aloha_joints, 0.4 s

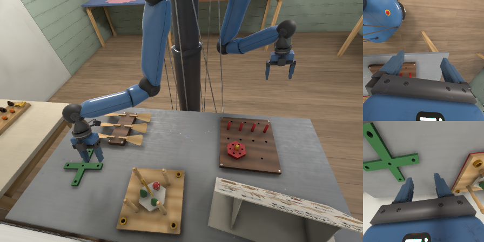R joints 85 12 91 16 -91 -52, 183 -683 81, 30 -17 -94, 52 85 1, 54. L joints 17 -20 143 0 -112 -66, 310 287 173, 19 6 -98, 73 66 18, 94. Torso joints 758. Base. Camera 717 -487 721, -59 28 -76, 51 86 -8
[0.302, -0.347, 2.499, 0.000, -1.955, -1.148, 1.00, 1.487, 0.212, 1.583, 0.286, -1.586, -0.905, 0.57, 0.758, 0.000, 0.000, 0.000]

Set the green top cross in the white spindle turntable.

[0.303, -0.347, 2.498, -0.001, -1.955, -1.150, 1.00, 1.551, 0.447, 1.137, 0.290, -1.388, -0.997, 0.57, 0.758, 0.000, 0.000, 0.000]
